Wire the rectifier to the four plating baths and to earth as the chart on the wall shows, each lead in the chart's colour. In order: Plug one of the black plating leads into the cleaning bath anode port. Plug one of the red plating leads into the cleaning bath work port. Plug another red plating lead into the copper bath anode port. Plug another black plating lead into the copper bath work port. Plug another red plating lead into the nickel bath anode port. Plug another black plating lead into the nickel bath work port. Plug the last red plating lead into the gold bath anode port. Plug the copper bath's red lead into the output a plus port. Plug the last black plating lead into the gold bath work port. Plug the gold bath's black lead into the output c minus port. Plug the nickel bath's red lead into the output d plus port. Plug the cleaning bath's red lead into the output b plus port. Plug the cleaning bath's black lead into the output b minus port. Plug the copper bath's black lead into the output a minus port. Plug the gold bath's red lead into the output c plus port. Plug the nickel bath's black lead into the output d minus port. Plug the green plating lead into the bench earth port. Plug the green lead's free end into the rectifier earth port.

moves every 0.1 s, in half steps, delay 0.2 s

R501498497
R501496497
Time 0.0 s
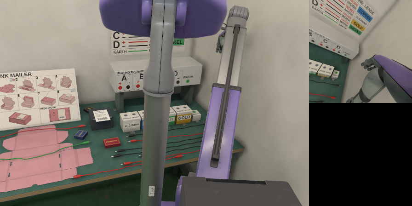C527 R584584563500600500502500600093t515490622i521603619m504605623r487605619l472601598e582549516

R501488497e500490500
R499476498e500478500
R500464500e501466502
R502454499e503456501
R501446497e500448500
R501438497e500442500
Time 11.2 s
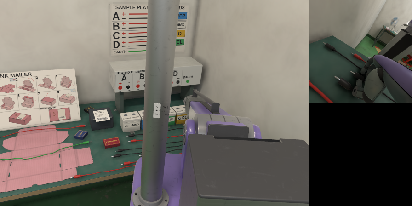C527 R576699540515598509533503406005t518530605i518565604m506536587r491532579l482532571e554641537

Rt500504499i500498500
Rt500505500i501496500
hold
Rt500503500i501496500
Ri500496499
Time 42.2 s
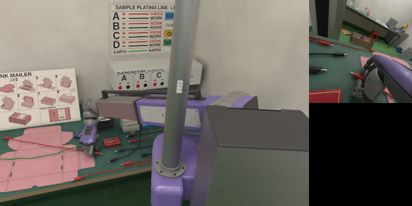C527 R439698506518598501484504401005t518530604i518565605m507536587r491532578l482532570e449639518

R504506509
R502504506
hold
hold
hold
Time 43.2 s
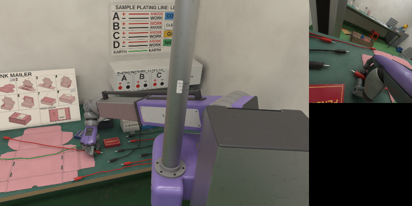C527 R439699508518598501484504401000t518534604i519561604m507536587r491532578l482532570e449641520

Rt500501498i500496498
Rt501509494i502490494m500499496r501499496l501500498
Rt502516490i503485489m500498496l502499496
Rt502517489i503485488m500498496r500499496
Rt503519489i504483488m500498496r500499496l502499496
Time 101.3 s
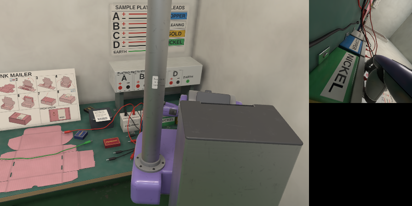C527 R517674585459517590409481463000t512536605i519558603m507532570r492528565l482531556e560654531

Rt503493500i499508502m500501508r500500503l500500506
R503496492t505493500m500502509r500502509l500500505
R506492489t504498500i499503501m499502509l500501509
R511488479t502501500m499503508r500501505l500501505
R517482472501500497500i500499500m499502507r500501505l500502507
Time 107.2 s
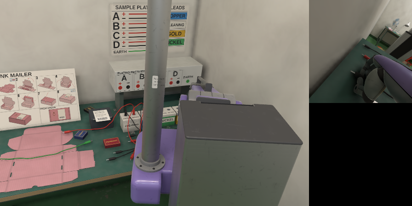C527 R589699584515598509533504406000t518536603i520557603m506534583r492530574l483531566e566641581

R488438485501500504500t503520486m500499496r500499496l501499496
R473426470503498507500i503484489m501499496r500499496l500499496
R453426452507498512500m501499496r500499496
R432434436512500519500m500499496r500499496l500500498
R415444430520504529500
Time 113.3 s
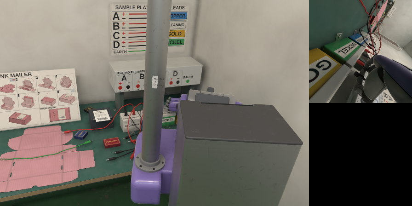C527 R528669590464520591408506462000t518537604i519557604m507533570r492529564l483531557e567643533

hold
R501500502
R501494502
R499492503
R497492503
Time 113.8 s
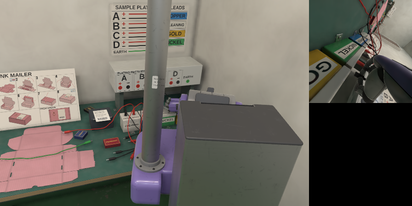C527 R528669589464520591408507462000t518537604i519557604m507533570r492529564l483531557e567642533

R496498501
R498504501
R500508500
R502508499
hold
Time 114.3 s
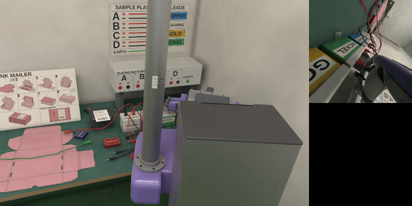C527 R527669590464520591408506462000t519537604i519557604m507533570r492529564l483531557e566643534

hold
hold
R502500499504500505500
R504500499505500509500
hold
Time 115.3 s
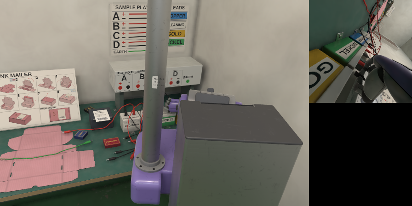C527 R528670590463517592407503462000t519537604i519557604m507533570r492529564l483531557e567645533

R500514500497500508500
R500514500497500510500
R500518500497500510500
R500520500497500508500
R501522502497500508500t505520485i505480483
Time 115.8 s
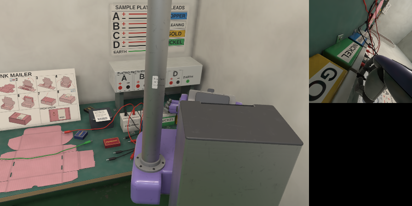C527 R528672590462516591408495462000t516538604i519558604m507533570r492529564l483531557e568650534

R499516503
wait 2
R499508503t505515489i504485489
R499506503t502506497i501495497r500500499l500500501
R499504503t500499500i500501500r500500501l501500500
R499500503r499500500l501500500
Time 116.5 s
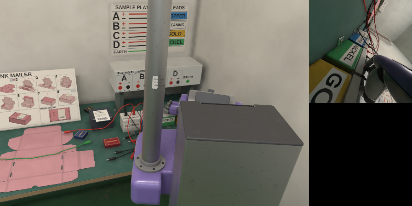C527 R528674590461516591408491462000t514538604i519557603m507533570r492529565l483531557e569652534

R499498503t501499500r500500499l501500500
R500496500t501499500i500501500r500500499
R499496498t501497500i500502501
R501496497t501493501i499507501m500500504r500500503l500499503
R503494492t502493499m500502509l499500508
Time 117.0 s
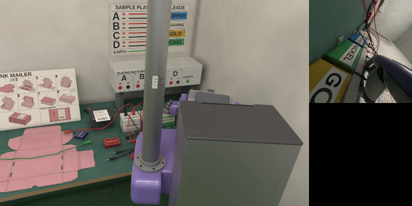C527 R528673590461516591408491462000t514535605i519560604m507533570r492528565l483531556e569651534

R509490484t503495500i499504501r499502509l499500507
R513486473501498497500t503500499m499503509l499502509
R523482465500496494500i500499500m499501504r499501505l500502507
R534482461501492485500m499501503r500501503
R547484460501486474500t500501500m500501503r500501503l500501504
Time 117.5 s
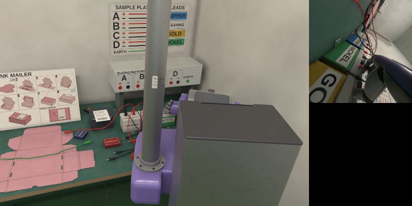C527 R530671585461517590408493461006t517529604i518566605m506535581r491530575l482531567e571648530

R562494465499476460500l500501502
R573502472497468448500m500501503l500501502
R577508478494464440500m500501502
R580510480491462437500m500500502
R578512480488462436500m500500502
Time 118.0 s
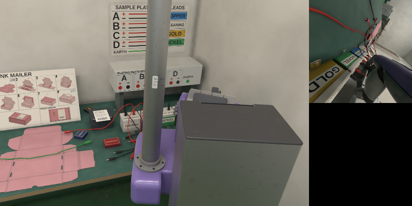C527 R545671577452533581421523443005t517530604i518565605m506536584r491531578l482533570e582635531

R576512481483462436500
R574512482481462434500m500500501
R571510483477462436500
R569510484473464437500
R567510485471466436500
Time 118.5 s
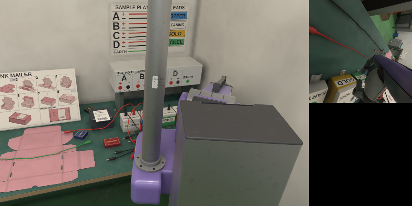C527 R563675571455567559462546419005t517530604i518565605m506536586r491531578l482533570e585620541

R565512485469468437500
R565512485467468438500
R563514486465470438500
R559516486464472441500
R551524487468476446500
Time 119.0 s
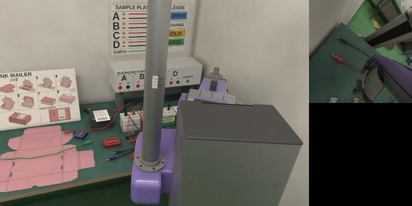C527 R581679566485594529508530405005t517530604i518565605m506536587r491531578l482533570e577617554

R542534488471480453500
R531540492481488467500
R519542495488492479500
R509534496494496490500
R502526499
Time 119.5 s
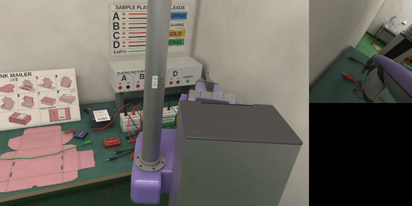C527 R591687563514599509528505404005t517530604i518565605m506536587r491531578l482533570e569630560

hold
hold
hold
R501500497
hold
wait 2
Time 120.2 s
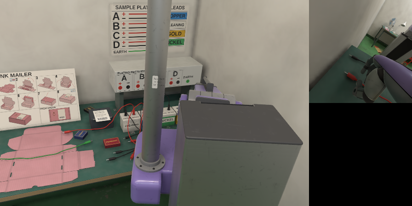C527 R591691563515598508529503404005t517530604i518565605m506536587r491531578l482533570e568633561

R506506500500502500500
R513514501500504500500
R520524501500506500500
R520528501500506500500
R515526501
R509522501
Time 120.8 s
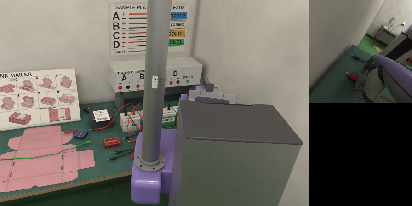C527 R594694563516598507526503403005t517530604i518565605m506536587r491531578l482533570e571637562

R502516499
R499512498
hold
hold
hold
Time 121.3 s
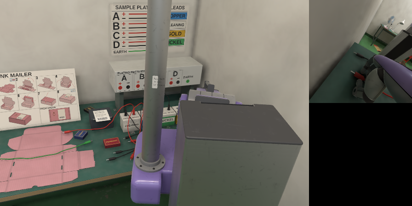C527 R595699563516598507525503403005t517530604i518565604m506536587r491531578l482533570e572640563

Rt500503500i500497500
Rt500505500i500496500
R502500499
Rt500503500i500496500
Rt500502500i501496499
Rt500498500i500499500
Rt501505496i501494496m500499498r500499498l501499499
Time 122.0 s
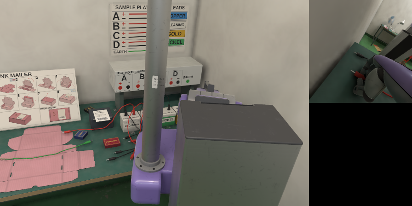C527 R595699563516598507525503403000t517535604i519560604m506536587r491531578l482533570e572640563

Rt502513492i503487492m500498496r500499496l501499497
Rt503518489i504484488m500498496l502499496
Rm500498496r500499496l502499496
Rt502519489i504483488m500498496r500499496l502500496
Rm500499496r500499496l501499496
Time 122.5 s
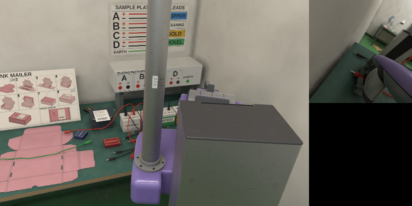C527 R595699563516598507525503403000t518536603i519557603m507534583r492530575l483531567e573641563

R500496500m500499496r500499496l501499496
R500490500t502518488m500499496r500499496l501499496
R499476498m500499496r500499496
R498458494m500499496r500499496l500500498
R489442489503500503500m500499496r500499496l500501498
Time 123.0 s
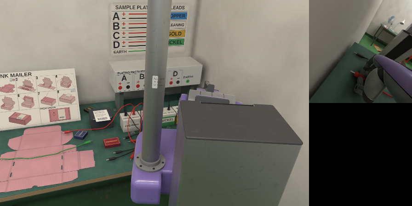C527 R595698564516598507525503403000t517537604i519557603m507532577r492529570l484530560e572639563

R475430480507500506500
R454426471509500512500t503519487m500500497r500500497l500501499
R435430461514502520500
R420436460522506530500
R412444468529510540500t503519486m500501498r500501498
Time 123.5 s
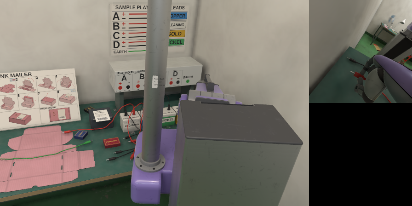C527 R589683560511599512525509403000t517537604i519557603m507531572r492528566l483531557e568623554

R411452481532516548500
R419456497534522555500
R430462514533526558500
R440466528534528560500
R448470537531530559500i504484489r500500498
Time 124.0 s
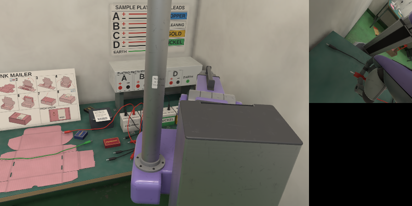C527 R567670556479591537504539408000t517537604i519557603m507532570r492529565l483531557e569608537

R455472545528532560500
R458474553527534563500
R460476558525536563500
R465478563522536562500
R466480567518536562500
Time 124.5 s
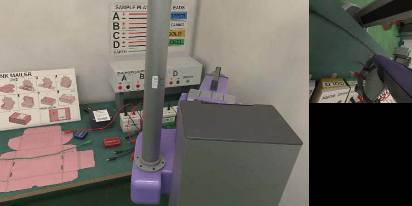C527 R554663567455562565458549424000t517537604i519557603m507532570r492529564l483531557e578612532

R469482570516534563500
R471482574514536563500
R474482572512534560500
R478486564510530552500t504519485i504485490
R484490551508522542500
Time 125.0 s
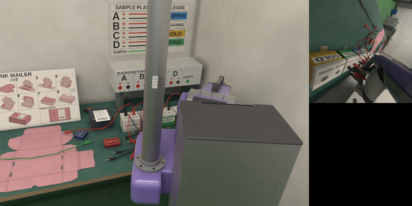C527 R545657585455529584419525448000t517537604i519557603m507532570r492529564l483531557e581625535

R490492536505516530500
R493496522503510518500
hold
hold
R502500499
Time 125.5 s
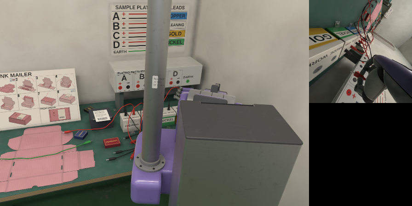C527 R542654595462514591408504461000t518537604i519557603m507532570r492529564l483531557e579633538

hold
R502498499501500502500
hold
hold
hold
R499514498498500501500
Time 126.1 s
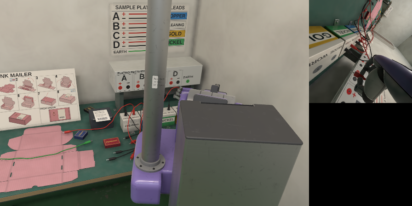C527 R542654595462513592408503461000t518537604i519557603m507532570r492529564l483531557e580633538

R499530498496502501500
R499550498494502502500
R499558498493502503500
R499554498
R501540497496500501500
R501528497
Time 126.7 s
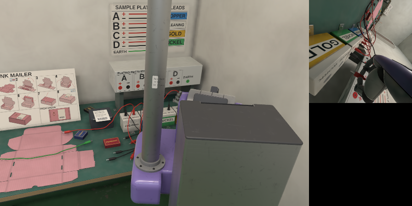C527 R542664595463516591407500462000t518537604i519557603m507532570r492529564l483531557e579643538

R502520499t502519484i503485491
R500512500
R500508500
hold
Rt503519484i503484489
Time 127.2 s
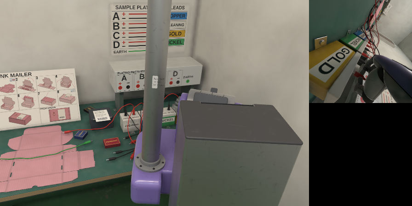C527 R542670595463517591407499462000t518537604i519558604m507532570r492529564l483531557e580647539

hold
hold
R502504499
R501506497
hold
R500504500
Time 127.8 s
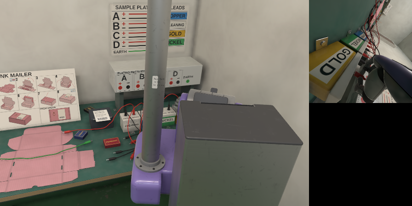C527 R542670595463517591407499462000t517538604i519558604m507532570r492529564l483531557e580647539

hold
hold
hold
R502506499498500505500t504520483i504482488
R502510499497500510500t504521482i504482487
R502516499495500510500
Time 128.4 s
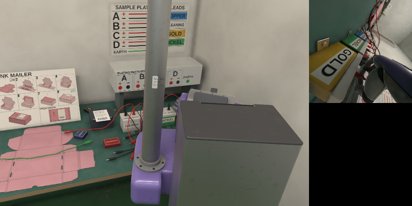C527 R542671595463517591407499462000t517538604i519558604m507532570r492529564l483531557e580648539

R500518500495500510500
R500520500495500510500
R500520500496500512500
hold
R498514501t505519485i505481484
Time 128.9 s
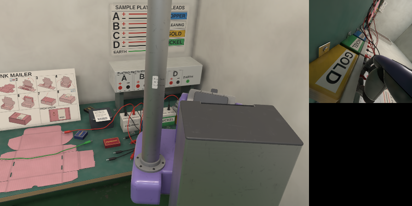C527 R542673595461517591408489462000t515538604i519558604m507532570r492529564l483531557e581653540

hold
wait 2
R498508501t504511494i502490494r500500499
R498504501t501500500i500500501r500500499
R500502500t500499500i500501500r499500500
R501498502r499500500
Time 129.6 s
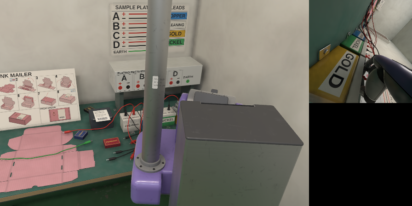C527 R542674594461517590408487463000t513537605i519558604m507532570r492529564l483531557e581653540

R500496500t501499499i500500499r500500499
Ri500501500r500500499
R501496497t500495500i499504501m500500501r500500501l500500501
R500496496t502493499i499507501m500500503r500501505l499501504
R505494490t504493499m500502511r500501506l500500505
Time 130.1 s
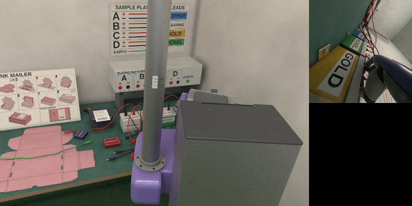C527 R542673594461517590408487462000t513535604i519561604m507533570r492528565l483531557e581653539

R506492483t504498500i500502501m500501507l500500509
R511484472m499503511r499502508l500501507
R508478460t501502500i500499500m499502507r499501503l500501504
R490476446502500499500m500502507r499501503l500501502
R465478438r500501503l500501502
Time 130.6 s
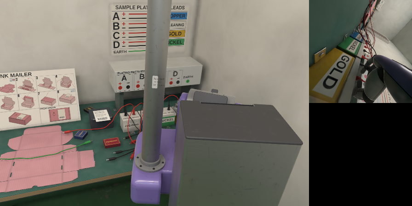C527 R544671590461517591408487463005t517530604i518565605m506535583r492530574l482532566e582650534

R436486435m500501503
R422492438l500500502
R429496450r500500501l500500503
R451498468
R476500483
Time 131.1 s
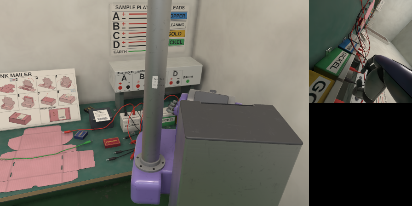C527 R530668575461516591408488463005t518531604i518565605m506536587r492531577l482532569e570646520

R493500492
R499500498
hold
hold
hold
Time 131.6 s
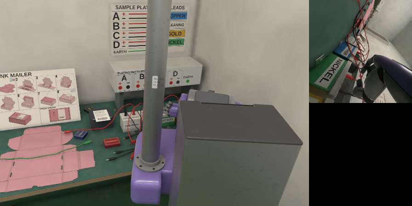C527 R526668573461516591408488463005t518531604i518565605m506536587r492531578l482532570e567646518

B500499500
B503491500
B508477500
B513462500
B515454500
B515453500
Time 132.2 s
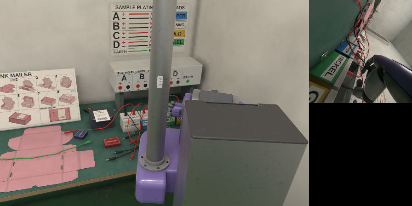C527 R535668576461516591408488463005t518531604i518565605m506536587r492531578l482532570e576646521

B512461500
B508474500
hold
hold
hold
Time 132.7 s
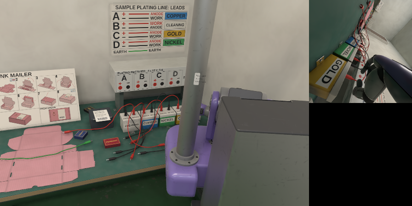C527 R552668581461516591408487462005t518531604i518565605m506536587r492531578l482532570e592646526

hold
hold
hold
hold
R499498496507498495500
R498498494513494490500
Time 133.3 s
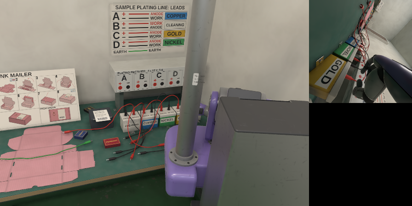C527 R552668581461516591408488463005t518531604i518565605m506536587r492531578l482532570e592646526

R496498489525490482500
R494498485535486474500
R491498482545482465500
R490498480552478463500
R490500480556476461500
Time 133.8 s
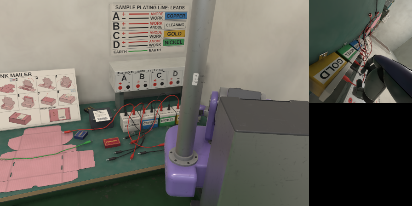C527 R550667578454503589412513454005t518531604i518565605m506536587r492531578l482532570e592645525

R490500480558474462500
R488498481558472462500
R488498481559470464500
R491498482558470467500
R491500482559468469500
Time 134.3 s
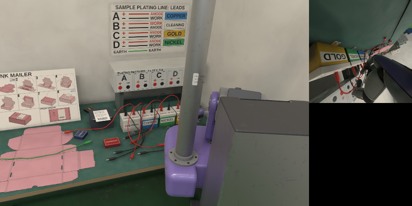C527 R546666573433480572434561456005t518531604i518565605m506536587r492531578l482532570e592644526

R489498483559466470500
R489498483560464472500
R490498485561462474500
R490498485559462475500
R489498487558462477500
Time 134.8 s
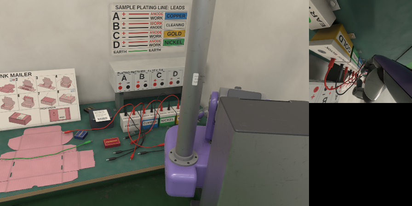C527 R543666567411471536463591481005t518531604i518565605m506536587r492531578l482532570e592642530

R488496485558458479500
R488496485557456480500
R486498486557456482500
R486498486556454485500
R486496486557452486500
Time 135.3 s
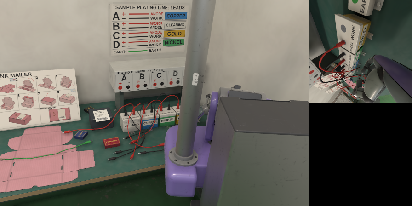C527 R539666562402482490480596518005t518531604i518565605m506536587r492531578l482532570e590638536

R486496486555450487500
R483496485553450488500
R482498486552448490500
R481498484551446493500
R482496486549444494500
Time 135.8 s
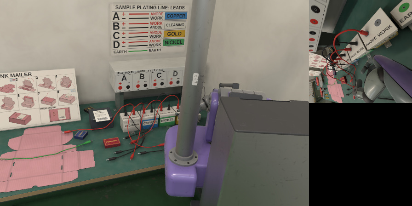C527 R536667557415507448475582551005t518531604i518565605m506536587r492531578l482532570e584633544

R483498483547444494500
R483498483546442497500
R480498482545440500500
R479498480543438500500
R479500480541438501500
